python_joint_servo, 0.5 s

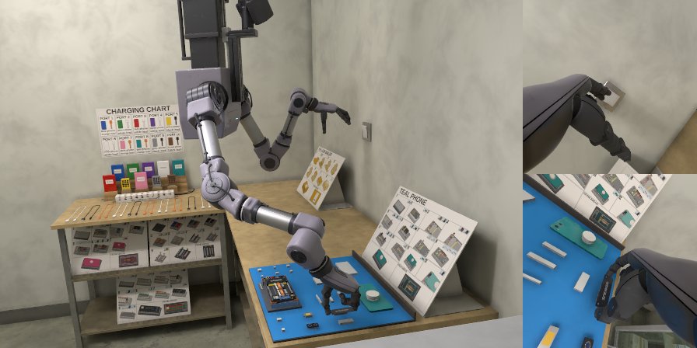R joints 14 37 60 61 -50 -43, 490 -548 49, 0 0 -100, 97 25 0, 41, tips 15 8 124, 24 84 125, 5 44 72, -11 40 64, -27 38 57. L joints 18 14 140 0 -100 0, 480 345 445, 35 24 -91, -93 1 -35, 96, tips 15 12 123, 26 -105 124, 5 -106 125, -16 -106 122, -40 -102 103. Torso joints 570. Base. Camera 474 -1578 665, -18 96 -22, 98 17 -5
right.servo_j([0.236, 0.640, 1.052, 1.064, -0.867, -0.756])
right.gripper.move(0.041)
right.move_thumb(0.015, 0.008, 0.124)
right.move_index(0.024, 0.084, 0.125)
right.move_middle(0.005, 0.044, 0.072)
right.move_ring(-0.011, 0.040, 0.064)
right.move_little(-0.027, 0.038, 0.057)
left.servo_j([0.318, 0.244, 2.442, 0.004, -1.749, 0.001])
left.gripper.move(0.096)
left.move_thumb(0.015, 0.012, 0.123)
left.move_index(0.026, -0.105, 0.124)
left.move_middle(0.005, -0.106, 0.125)
left.move_ring(-0.016, -0.106, 0.122)
left.move_little(-0.040, -0.102, 0.103)
torso.move(0.570)
base.move(0.000, 0.000, 0.000)

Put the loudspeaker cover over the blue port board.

right.servo_j([-0.284, 0.847, 1.621, 1.044, -0.697, -0.332])
right.gripper.move(0.038)
right.move_thumb(0.015, 0.010, 0.124)
right.move_index(0.024, 0.082, 0.126)
right.move_middle(0.005, 0.044, 0.071)
right.move_little(-0.027, 0.038, 0.058)
left.servo_j([0.317, 0.243, 2.441, 0.002, -1.749, 0.000])
